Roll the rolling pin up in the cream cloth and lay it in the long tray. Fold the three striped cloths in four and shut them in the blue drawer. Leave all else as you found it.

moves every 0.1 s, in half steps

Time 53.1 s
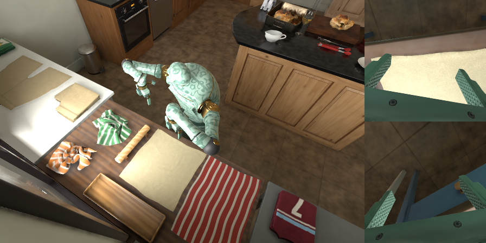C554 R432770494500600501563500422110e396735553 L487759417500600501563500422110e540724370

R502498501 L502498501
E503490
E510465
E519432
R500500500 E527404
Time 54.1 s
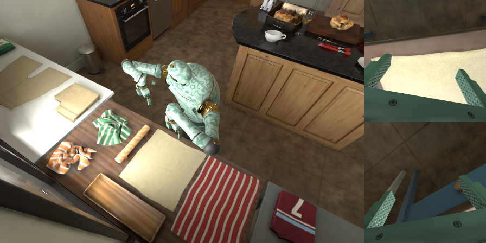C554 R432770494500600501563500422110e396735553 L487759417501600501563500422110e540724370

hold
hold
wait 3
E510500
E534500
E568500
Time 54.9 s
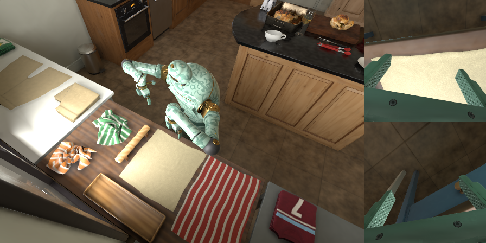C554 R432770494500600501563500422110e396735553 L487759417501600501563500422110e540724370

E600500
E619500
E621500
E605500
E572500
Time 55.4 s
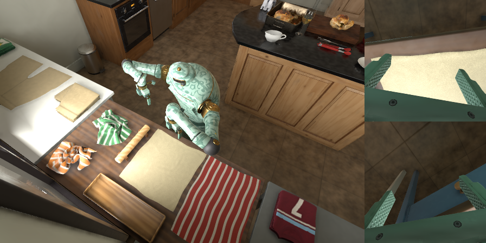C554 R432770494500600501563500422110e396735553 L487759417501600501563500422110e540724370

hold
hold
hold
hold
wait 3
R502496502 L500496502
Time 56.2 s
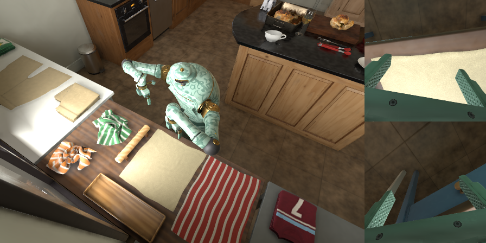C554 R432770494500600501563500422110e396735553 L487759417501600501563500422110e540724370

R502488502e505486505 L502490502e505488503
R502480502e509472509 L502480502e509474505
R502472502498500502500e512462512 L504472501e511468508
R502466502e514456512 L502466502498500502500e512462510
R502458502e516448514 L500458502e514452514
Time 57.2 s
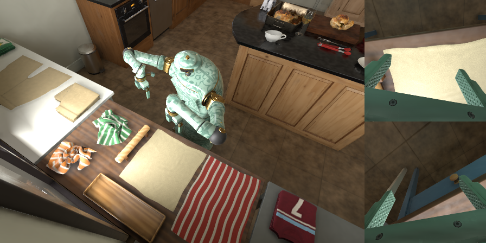C554 R432751494500600500563500422110e403713558 L488741417500600500563500422110e546704376

R502454502e518448510 L502454502e512450514
R502452502e518444510 L502452502e512448514
R500454502e518446510 L502452500e510448515
R500454500e515448508 L500454500e510448515
R502460500e513456506 L500460502e508456513
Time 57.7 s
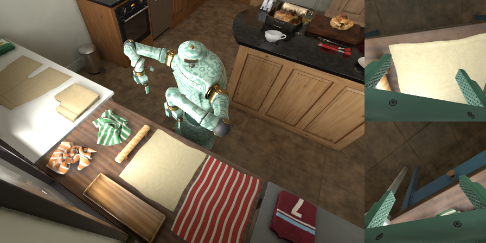C554 R432740494500600500563500422110e407699560 L488730417500600500563501422110e549690380

R500462500e513458506 L500462502e508460511
R500458500e513454508 L502458500e510454513
R500456502e515452508 L502458500e510452513
R502456502e515452506 L502456502e508452513
R500454500e515448506 L500454500e508448513
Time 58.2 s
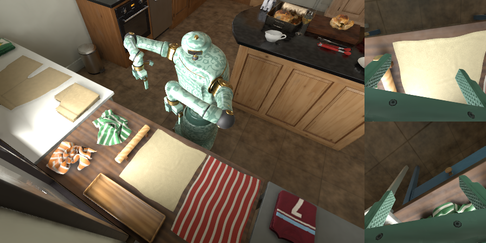C554 R432728494500600500563500422110e411687562 L488717417499600500563501422110e551678383

R500454500e515448506 L500454500e508448513
R500454500e515448506 L500454500e508448513
R500456500e513448506 L502456500e506450513
R500454500e513446506 L502454500e506448513
R502456502e513450504 L500456500e506450513
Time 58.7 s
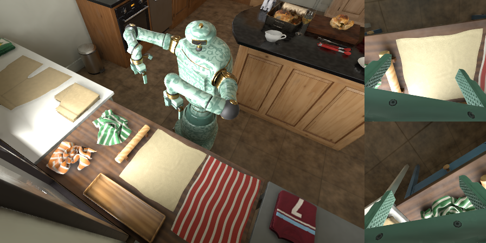C554 R432716494500600500563500422110e415672563 L488705417500600500563501422110e554664387

R502456502e511454504 L500458500500500500500e504454512
R500456500e510454502 L500458500e504454512
R500456500e512450502 L500456502e504452512
R500458500e512450502 L500456502e504452512
R500460500e510454502 L502460500e503456510
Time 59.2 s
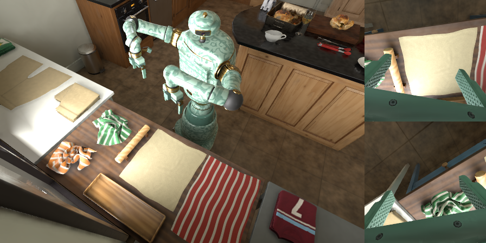C554 R432704494500600500563500422110e418660564 L488694417500600500563500422110e555651390

R500458500e510452502 L500460498e503454510
R500462500500500500500e510452502 L500462500502500500500e503454510
R500468500e509456503 L500468500e503456510
R500476500e506466501 L500476500e501466508
R500484500500500500500e504478501 L500484500e501480504
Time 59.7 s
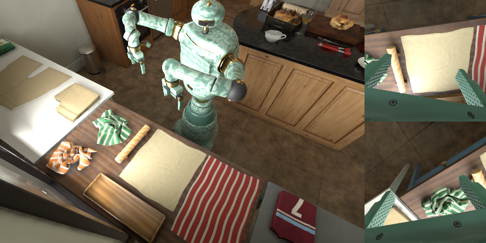C554 R432696494500600500563500422110e420648565 L488686417500600501563501422110e556640392

L500492500
hold
R500498500
hold
hold
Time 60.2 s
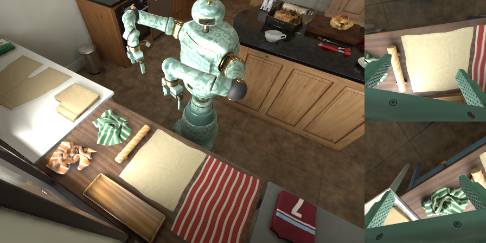C554 R432695494500600500563500422110e420647565 L487685417500600501563501422110e556639392

E500501
E486513
L502498500500500498500 E459537
E429563
E411579
E414576
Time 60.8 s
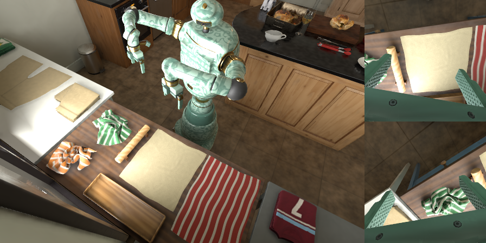C554 R432695494500600500563500422110e420647565 L488684417501600501563500422110e556639393

E439555
hold
hold
hold
hold
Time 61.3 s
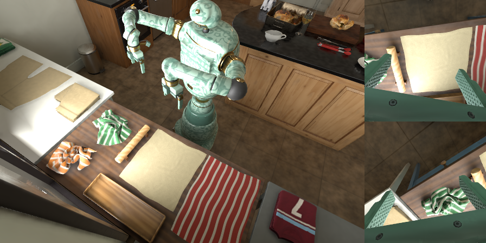C554 R432695494500600500563500422110e420647565 L488684417501600501563500422110e556639393

hold
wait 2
E500514
E500539
E500566
E500577
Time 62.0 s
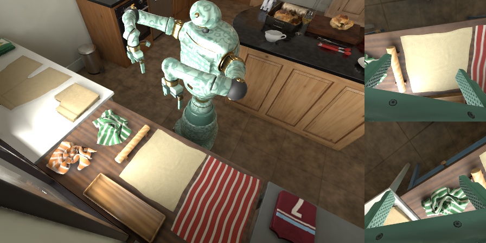C554 R432695494500600500563500422110e420647565 L488684417501600501563500422110e556639393

E500564
hold
hold
hold
hold
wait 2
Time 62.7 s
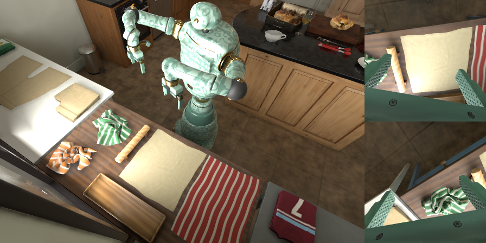C554 R432695494500600500563500422110e420647565 L488684417501600501563500422110e556639393

hold
B501500501
B503501505
B507503511
B511504516
B515505522
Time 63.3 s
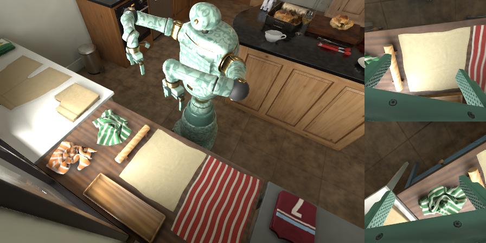C554 R431694488500600500565500424110e418647559 L489684413501600501565500424110e558639391

B518506526
B521508531
L500500500 B522508533
B524509536
B525510538
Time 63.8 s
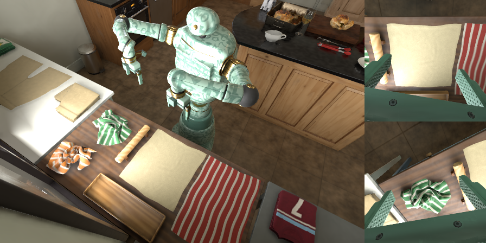C554 R430695465500600500573500432110e408647534 L496684397501600501573500432110e567639383

B526510539
B525509538
B525509538
B524509536
B523508534
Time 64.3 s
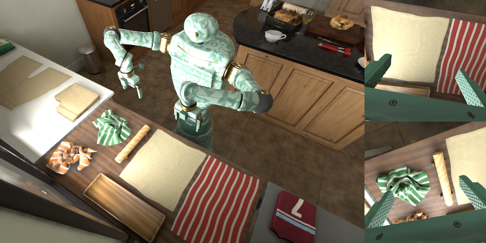C554 R431695439500600500581500442110e401647502 L506684380500600501582500442110e579639375

B520507530
B517506525
B514505521
B510504516
B507503510
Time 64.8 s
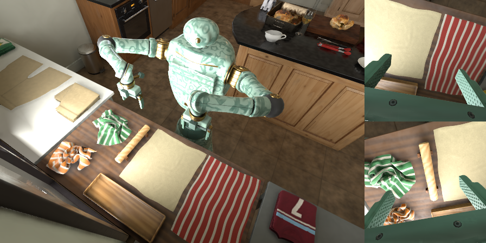C554 R435695419500600500587500451110e398647481 L515685368500600501587500451110e587639370

hold
hold
hold
hold
hold
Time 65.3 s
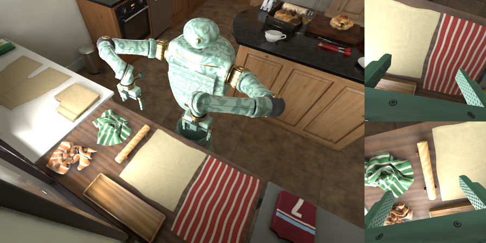C554 R435695418500600500587500451110e398647479 L516684367500600501587500451110e588639370

hold
hold
hold
R500502500 L500502502
R500512500e498510498 L500512500e500510498
R500528500e497522497 L500528498e499524496
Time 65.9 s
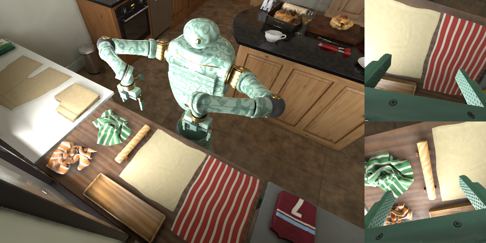C554 R435696418500600500587500451110e398648479 L516686367500600501587500451110e588640370

R500542500e495538495 L500542498e498538492
R500550498e492544493 L500550498e500546490
R500550500e492544493 L500548500e500546490
R500544502e492544493 L500544502502500500500e500544490
R500542502502500500500e492544493 L500542502e498544490
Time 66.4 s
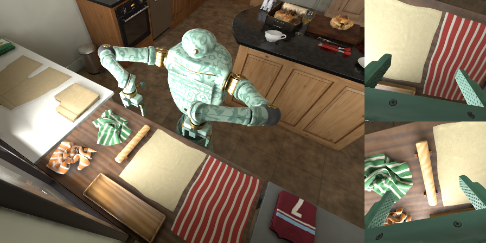C554 R435709417500600500587500451110e396659478 L515698366501600502587500451110e588651367

R500544500e492546491 L500544500e499546488
R500540500e490542494 L500540500e500542490
R500538500e491542496 L500540502e500542490
R500542502e490546494 L500542502e499548488
R502544502e489548494 L500542500e499550486
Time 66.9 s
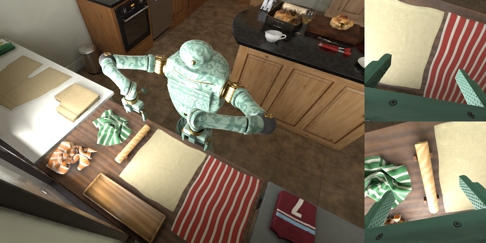C554 R435719417500600501587501451110e394671476 L515709366501600502587500451110e588663364

R502542502e489548494 L502542502498500500500e501546487
R500532502498500500500e491540496 L503532503e502540489
R501518504e493530497 L501518504e500530492
R503504503 L501504504
hold
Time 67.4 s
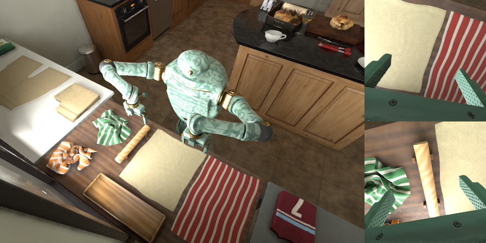C554 R435727417500600500587500451110e392680475 L515717367501600502587500451110e588672362

hold
hold
hold
E497496
E483476
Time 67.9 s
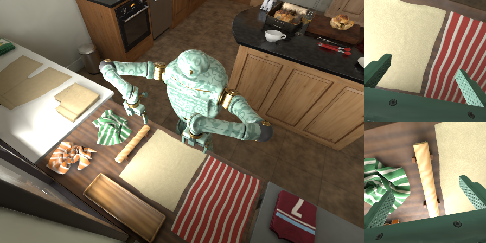C554 R435727418500600500587500451110e392680475 L516717367501600502587500451110e588672362

E462446
E442417
E432403
E437410
E456438
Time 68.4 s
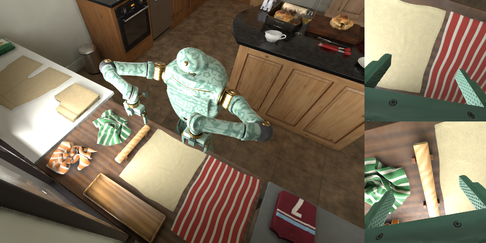C554 R435727418500600500587500451110e392680475 L516717367501600502587500451110e588672362

hold
hold
hold
hold
hold
hold
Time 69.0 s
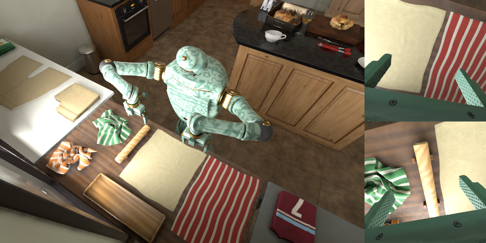C554 R435727418500600500587500451110e392680475 L516717367501600502587500451110e588672362

R486510483500502500494
R474522462500502500484
R462538448500502500500
R458550441498504501487
R462564444498504501500
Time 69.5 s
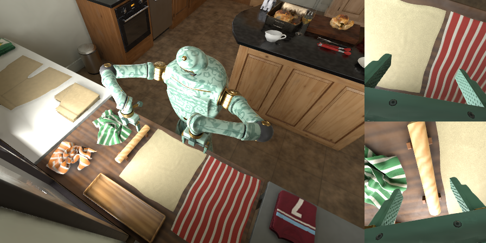C554 R427736406500600501586500449081e392683470 L516717367501600501587500451110e588672362

R468576454498504501496
R478586466
R486588478
R494572490
R498548497
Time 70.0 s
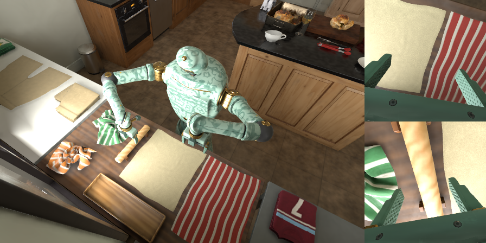C554 R423757399500600500585500448077e393693465 L516717367501600502587500451110e588672362

R500524500
hold
R501500502
hold
R501504502500500500492
R501526502
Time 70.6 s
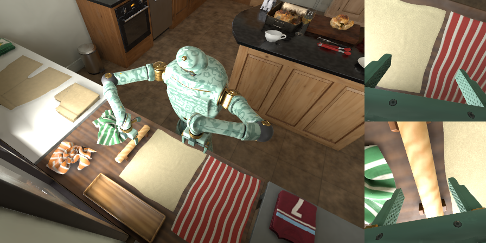C554 R423759399500600500585500448069e392695464 L516717367501600502587500451110e588672362

R500552500500502500493
R500566500
R501564502
R501538502
hold
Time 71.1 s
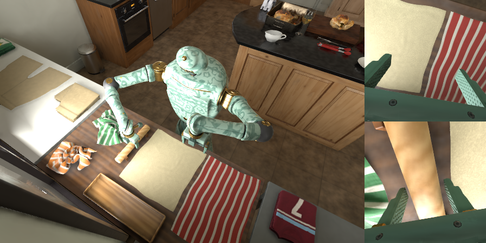C554 R423773399500600500585500447062e393703463 L516717367501600502587500451110e588672362

hold
hold
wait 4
R500498500500500500484
hold
hold
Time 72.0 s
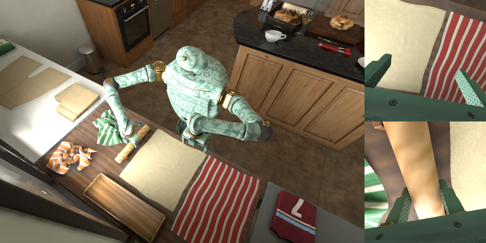C554 R423773399500600500585500447046e393703463 L516717367501600502587500451110e588672362

hold
R501500502500500500484
hold
hold
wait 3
R501486502 L504498500498490501500
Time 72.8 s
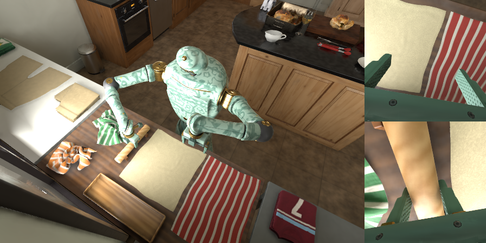C554 R423773399500600500585500447044e393703463 L516717367501600501588500452110e588672362

R501472502 L509498499498480501495
R500454500 L513498499498474501500
R501446502 L515500498500468500492
R503448501 L517500496500464500500
R503456501 L518500495498462501497
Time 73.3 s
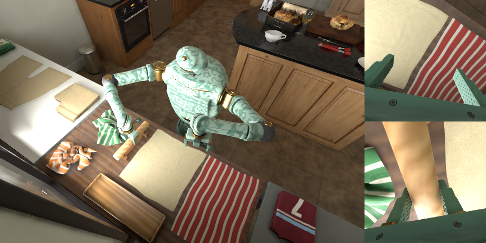C554 R423762399500600500585500447044e392697464 L519717366500600501598500479099e591673362

R502468499500504500500 L518500495498464501500
R503476501500510500500 L518500495500464500497
R508484497500518500500 L518500498500464500500
R514486496500524500500 L519502497500464500500
R520488494500526500500 L522504498500464500500
